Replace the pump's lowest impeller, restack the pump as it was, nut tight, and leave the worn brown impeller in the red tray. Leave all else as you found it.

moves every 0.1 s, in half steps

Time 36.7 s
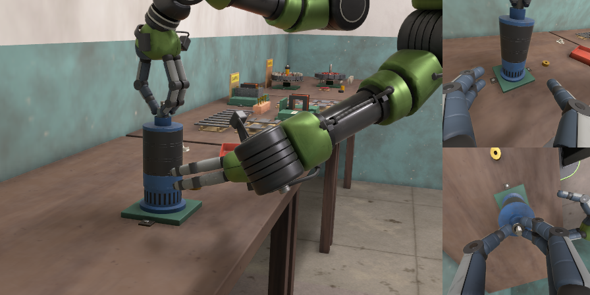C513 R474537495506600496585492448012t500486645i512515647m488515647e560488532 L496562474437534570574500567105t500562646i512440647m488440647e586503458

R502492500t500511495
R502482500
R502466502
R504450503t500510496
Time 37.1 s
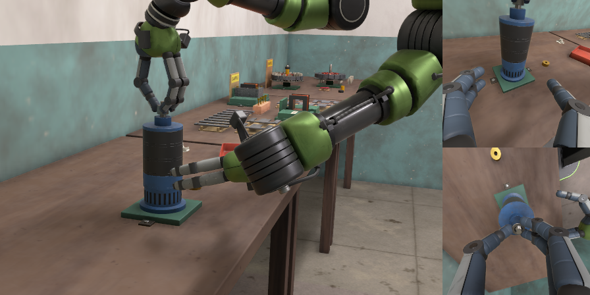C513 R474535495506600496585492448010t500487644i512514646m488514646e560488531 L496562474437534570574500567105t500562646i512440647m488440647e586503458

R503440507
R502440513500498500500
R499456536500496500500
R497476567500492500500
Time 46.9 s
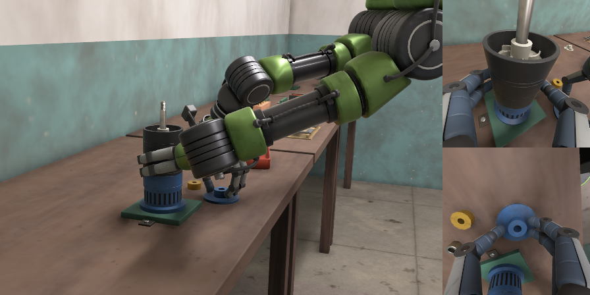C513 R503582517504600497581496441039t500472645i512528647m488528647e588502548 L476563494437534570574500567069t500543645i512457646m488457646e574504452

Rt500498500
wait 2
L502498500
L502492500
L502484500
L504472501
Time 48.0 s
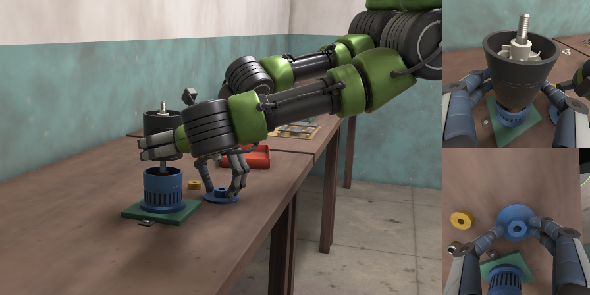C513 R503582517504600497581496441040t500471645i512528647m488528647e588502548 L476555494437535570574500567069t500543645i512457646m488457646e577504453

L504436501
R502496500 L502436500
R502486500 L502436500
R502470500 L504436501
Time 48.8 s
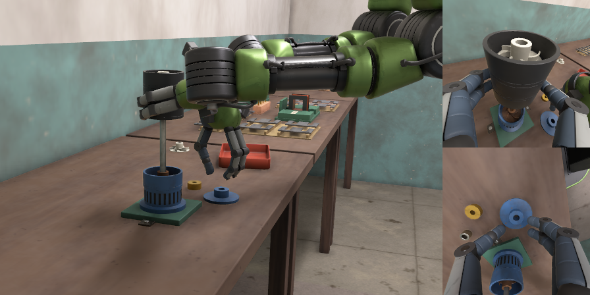C513 R502572516502600496580496440036t500473645i512526646m488526647e590502550 L476537494437534570574500567069t500543645i512457646m488457646e583504453

R486442489484526511500t500501500i500499500m500499500 L502436500
R483458484481532513500t500504499i500496499m500496499 L500438498
R479470482479534514500t500499501i500499501m500500501 L491444492
R478476479477536516500t500503500i500498500m500497500 L481452484
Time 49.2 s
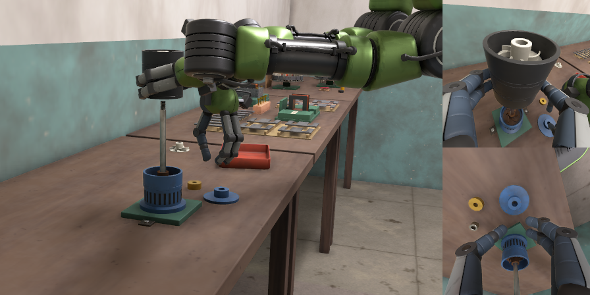C513 R499564514493599486568494427030t500476645i512524646m488523646e590502550 L475526493437534570574500567069t500543645i512457646m488457646e583504453

R478478479474536517500t500498501i500502501m500501501 L467462473
R478480479474538517500t500499500i500501500 L454472465
R478480479474538517500 L438482453
R476480479477538516500 L429490445
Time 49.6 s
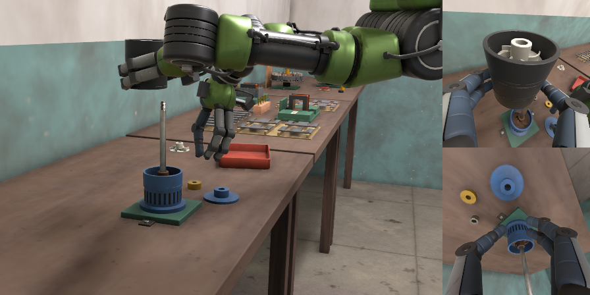C513 R495561510480595475553489416032t500475645i512524646m488524647e591503550 L467522488437534570575500567069t500543645i512457646m488457646e576504453

R478480479477538516500 L422496442
R478478479477536516500 L422496440
R479480482479534516500 L426496443
R483482484481530515500 L431496446
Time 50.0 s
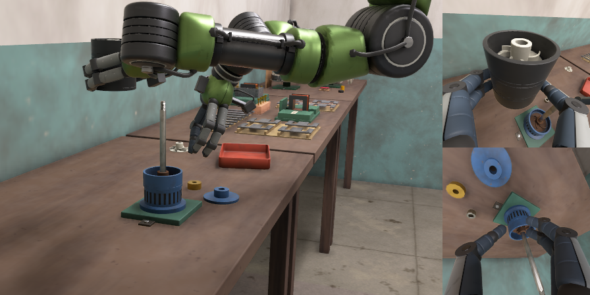C513 R491558507469590469539482410032t500475645i512524646m488524647e591503550 L456522479438534570575500567069t500543645i512457646m488457646e562503449

R488488489486522511500 L442496454
R493490493488516508500 L454496465
L466496475
L479496484
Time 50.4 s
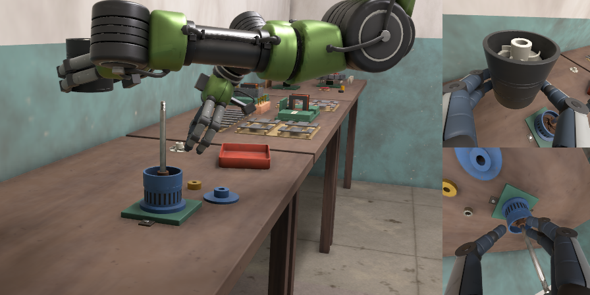C513 R489556505461586467530478407032t500475645i512524646m488524647e591503550 L447522472437534570575500567069t500543645i512457646m488457646e553501446

R502498500 L490496490
hold
hold
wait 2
R496500497m500498499
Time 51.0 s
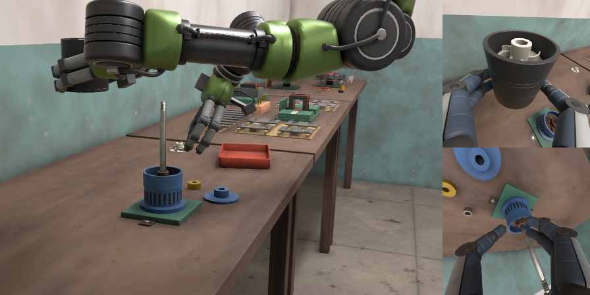C513 R489556505460585467530477407032t500475645i512524646m488524647e591503550 L446522471437534570574500567069t500543645i512457646m488457646e551501445

R489502492t500504499i500497499m500495499
R475504483t500502500i500497500m500496499
R462508474t500503500
R451510468t500508498i500493499m500494499
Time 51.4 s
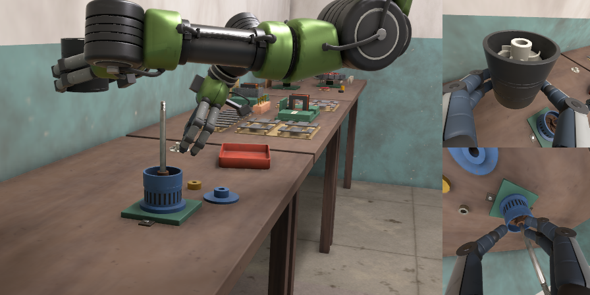C513 R486557503460585467530477407027t500477645i512522646m488520646e588502548 L446522471437534570574500567069t500543645i512457646m488457646e551501445

R446512465t500501500i500499500m500500501
R448512465t500506499i500495499m500495499
R455516469t500497502i500502501m500502501
R464518477i500501501
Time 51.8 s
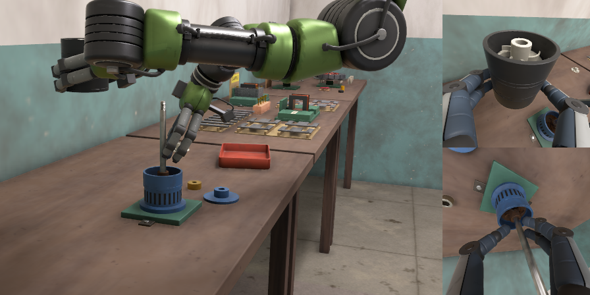C513 R477559497460586466530477407020t500482644i512518646m488520646e579499543 L446522471437534570574500567069t500543645i512457646m488457646e551501445

R478524488t500497501 L502498502
R491528494
R498528498
R504524501
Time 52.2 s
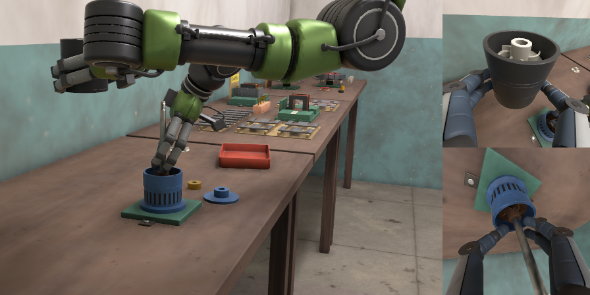C513 R474564495460586467530477407024t500479645i512520647m488520647e575497541 L446522471437534570574500567069t500543645i512457646m488457646e551501445

R504518501
R504512503
hold
Rt500497501
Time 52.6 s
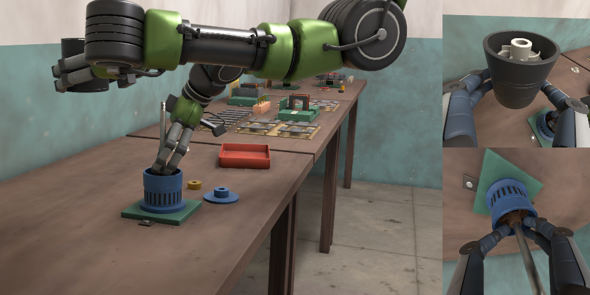C513 R474566495460585467530478407021t500482644i512520647m488520647e575497540 L446522471437534570574500567069t500543645i512457646m488457646e551501445

Rt500501501i500496500m500496500
Rt500502501i500495500m500495500
Rt500502501i500495500m500495500
Rt500498501i500499500m500498500
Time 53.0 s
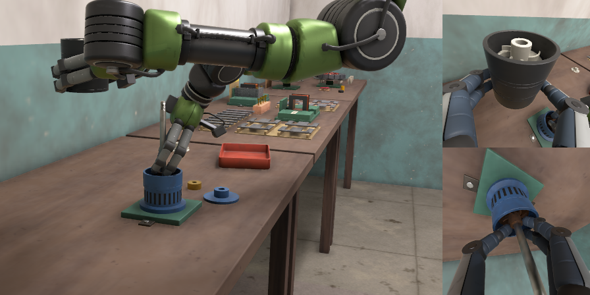C513 R474566495460585467530478407015t500484645i512518647m488516647e575497540 L446522471437534570574500567069t500543645i512457646m488457646e551501445

Rt500503499i500494498m500496499
Rt500509496i500490496m500493497
Rt500513494i500486495m500489495
hold
R504502501t500512495i500485495m500494498
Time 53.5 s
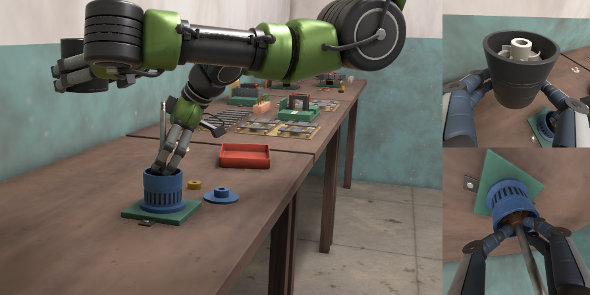C513 R474566495460585467530477407008t500487643i512518647m488506643e575497540 L446522471437534570574500567069t500543645i512457646m488457646e551501445

hold
Rt500511496
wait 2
R504496501
R504492501
R504482501
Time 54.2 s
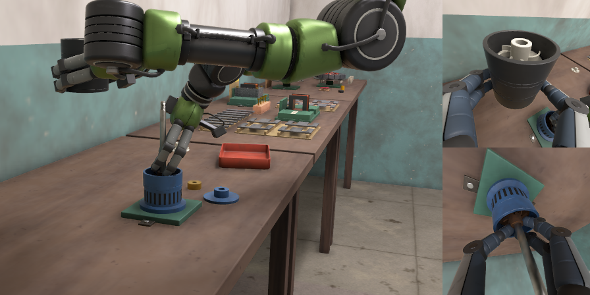C513 R474566495460586466530477407006t500487644i512518647m488504642e575497540 L446522471437534570574500567069t500543645i512457646m488457646e551501445

R504470503i500483494m500499500
R502458502
R502450502
R502444500
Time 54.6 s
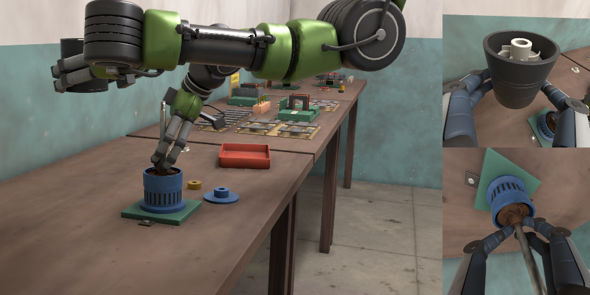C513 R474561495460586467530477407006t500488644i512518647m488503642e576497541 L446522471437534570574500567069t500543645i512457646m488457646e551501445

R504440501
R504436501
R504434501
R504432501
